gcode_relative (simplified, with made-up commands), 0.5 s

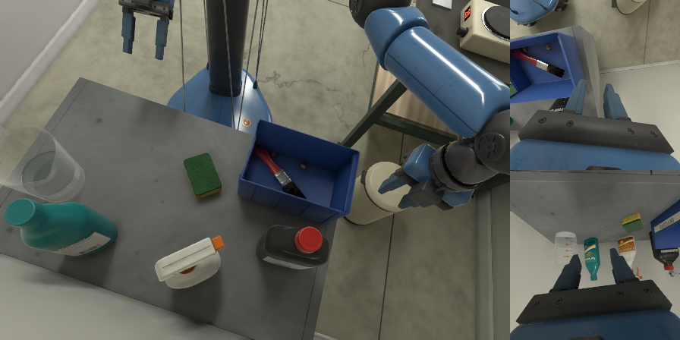R 440 -96 1072, 80 -1 -60, -3 100 -6, 54. L 676 436 1089, -3 -4 -100, 50 87 -5, 34. Camera 871 139 1564, -38 6 -92, -12 99 12

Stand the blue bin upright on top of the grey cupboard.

M2
